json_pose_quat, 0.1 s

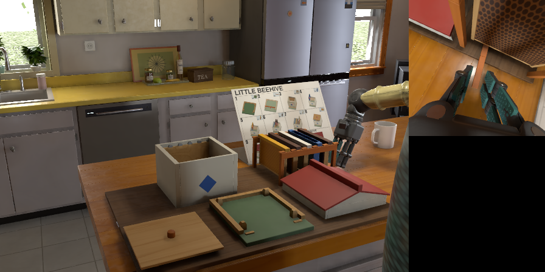R 855 -418 35, -5 42 -91, 99 13 0, 28. Base. Camera -205 550 567, 88 -37 -30, -39 -92 -1
{"arm": {"position": [0.855, -0.418, 0.035], "rotation": [0.161, -0.644, -0.734, -0.144], "gripper": 0.028}, "base": [0.000, 0.000, 0.000]}

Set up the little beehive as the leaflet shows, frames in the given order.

{"arm": {"position": [0.854, -0.403, 0.039], "rotation": [0.193, -0.637, -0.726, -0.173]}}
